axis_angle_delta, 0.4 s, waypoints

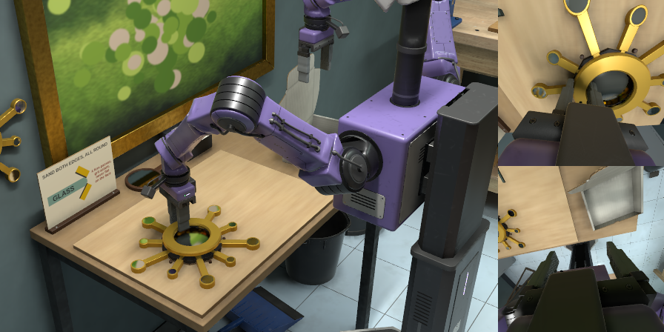R 350 -80 334, 0 0 -100, 0 -100 0, 94. L 446 364 52, 0 0 -100, -97 26 0, 29. Base. Camera -540 1318 1035, 53 -67 -52, -78 -62 -1

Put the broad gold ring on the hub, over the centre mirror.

right position: 0.0 0.0 0.0
left position: 0.0 0.0 -0.9; gripper: 0.0
base: 0.0 0.0 0.0
